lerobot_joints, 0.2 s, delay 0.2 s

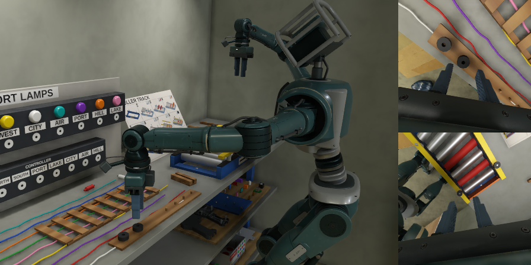R joints 141 46 -103 99 -51 109 -1, 371 -219 1207, 0 -1 -100, 83 -56 0, 32. L joints 91 79 -97 74 -88 84 16, 425 572 893, 0 0 -100, 35 -94 0, 44. Torso joints 357. Base. Camera -40 1332 1365, 35 -90 -27, -93 -37 4
{"right_j1.pos": 141.0, "right_j2.pos": 46.1, "right_j3.pos": -102.9, "right_j4.pos": 98.6, "right_j5.pos": -51.3, "right_j6.pos": 108.9, "right_j7.pos": -0.8, "right_grip.pos": 29, "left_j1.pos": 90.9, "left_j2.pos": 78.7, "left_j3.pos": -96.9, "left_j4.pos": 74.3, "left_j5.pos": -88.0, "left_j6.pos": 84.4, "left_j7.pos": 16.0, "left_grip.pos": 40, "t1.pos": 356.8, "forward.pos": 0.0, "left.pos": 0.0, "turn_left.pos": 0.0}

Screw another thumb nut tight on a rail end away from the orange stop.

{"right_j1.pos": 141.0, "right_j2.pos": 46.1, "right_j3.pos": -102.9, "right_j4.pos": 98.6, "right_j5.pos": -51.3, "right_j6.pos": 109.0, "right_j7.pos": -0.8, "right_grip.pos": 29, "left_j1.pos": 89.4, "left_j2.pos": 78.6, "left_j3.pos": -97.4, "left_j4.pos": 73.4, "left_j5.pos": -87.8, "left_j6.pos": 82.4, "left_j7.pos": 15.3, "left_grip.pos": 40, "t1.pos": 356.8, "forward.pos": 0.0, "left.pos": -0.2, "turn_left.pos": 0.0}
